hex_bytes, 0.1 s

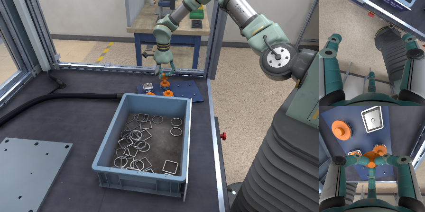R 17 594 922, 0 100 -1, 59 0 81, 15, tips 0 -15 132, 13 7 131, -14 8 132. L 301 326 22, 0 100 0, -74 0 68, 142, tips 0 82 147, 71 -41 147, -71 -41 147. Base. Camera 703, 0 65 76, 100 0 0

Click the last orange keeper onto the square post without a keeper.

8E47867F9800800800FFF8008008008008008008008008007FE7FB800800800800000800800800800800800800800800800800800
